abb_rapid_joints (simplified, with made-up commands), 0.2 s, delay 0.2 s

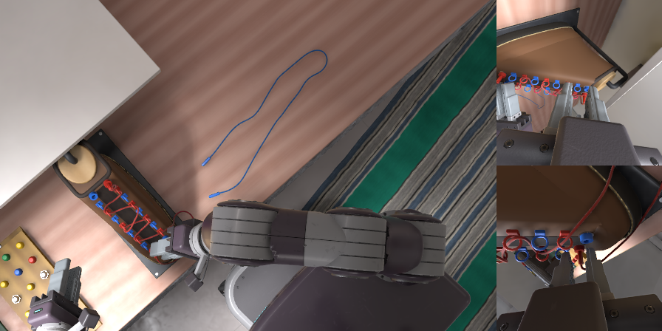R joints -39 47 19 118 -17 -52 112, 371 136 953, 41 61 -68, -67 -30 -68, 20. L joints 34 18 28 109 -99 -52 149, 457 262 1107, 57 -56 -60, 70 -5 71, 21. Torso joints 807. Base. Camera 258 -5 2266, 8 -9 -99, -73 -69 0
T_ROB_R: MoveAbsJ [-38.5,46.6,19.5,118.4,-17.2,-52.0,111.8], v10, fine, tool0;
T_ROB_R: g_MoveTo 20.0;
T_ROB_L: MoveAbsJ [34.4,17.5,27.8,109.1,-98.7,-52.1,149.2], v10, fine, tool0;
T_ROB_L: g_MoveTo 20.5;
Set_torso [807.2];
Set_base [0.0,0.0,0.0];

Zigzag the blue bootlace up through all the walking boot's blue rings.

T_ROB_R: MoveAbsJ [-36.1,40.8,21.5,124.0,-19.9,-54.1,93.7], v150, fine, tool0;
Set_base [0.3,-0.1,0.0];
